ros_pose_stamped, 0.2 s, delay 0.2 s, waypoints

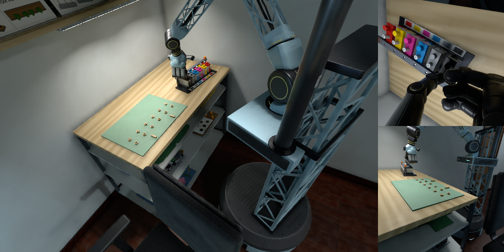R 759 37 941, 21 -30 -93, -53 77 -36, 0, tips 0 0 175, 30 14 133, 0 15 132, -30 14 133. Base. Camera -237 684 1606, 60 -38 -70, -61 -79 -9
pose: {position: {x: 0.7588, y: 0.0372, z: 0.9407}, orientation: {x: -0.293, y: 0.938, z: -0.177, w: 0.055}}
gripper: {position: 0.0000}
thumb: {thumb_x: 0.0000, thumb_y: -0.0003, thumb_z: 0.1753}
index: {index_x: 0.0303, index_y: 0.0138, index_z: 0.1327}
middle: {middle_x: 0.0000, middle_y: 0.0146, middle_z: 0.1320}
ring: {ring_x: -0.0303, ring_y: 0.0140, ring_z: 0.1326}
base: {forward: 0.0000, left: 0.0000, turn_left: 0.000}

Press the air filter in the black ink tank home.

pose: {position: {x: 0.7530, y: 0.0354, z: 0.9492}, orientation: {x: -0.294, y: 0.938, z: -0.174, w: 0.052}}
thumb: {thumb_x: 0.0000, thumb_y: 0.0004, thumb_z: 0.1756}
index: {index_x: 0.0303, index_y: 0.0139, index_z: 0.1330}
middle: {middle_x: 0.0000, middle_y: 0.0145, middle_z: 0.1319}
ring: {ring_x: -0.0303, ring_y: 0.0147, ring_z: 0.1329}
base: {forward: 0.0000, left: 0.0000, turn_left: 0.001}
